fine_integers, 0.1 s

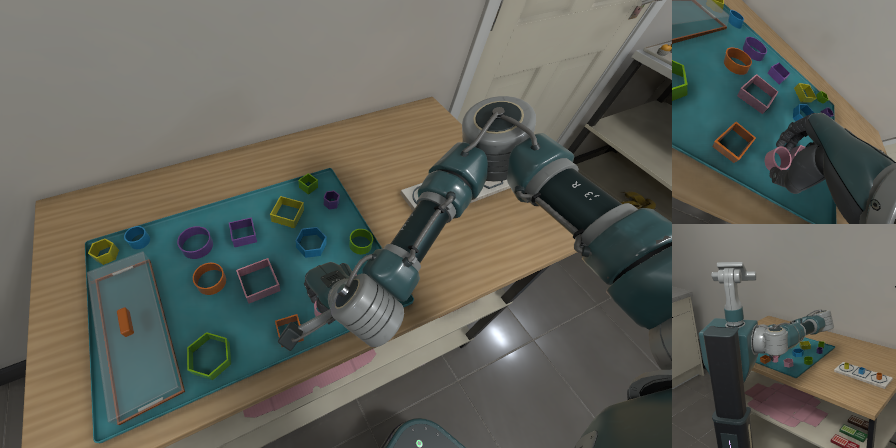R 465 -51 876, 1 -1 -100, 91 -41 1, 29, tips 15 22 124, 23 66 125, 6 67 126, -10 41 62, -21 40 56. Base. Camera 289 151 1493, 36 -47 -80, -77 -64 3
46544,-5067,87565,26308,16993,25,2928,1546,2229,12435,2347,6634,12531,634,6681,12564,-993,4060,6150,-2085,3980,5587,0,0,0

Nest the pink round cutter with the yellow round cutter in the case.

47169,-8040,90608,26310,16986,5,1443,1605,3152,12269,2309,6303,12461,625,6148,12381,-997,4057,5973,-2041,3950,5452,3,-4,0
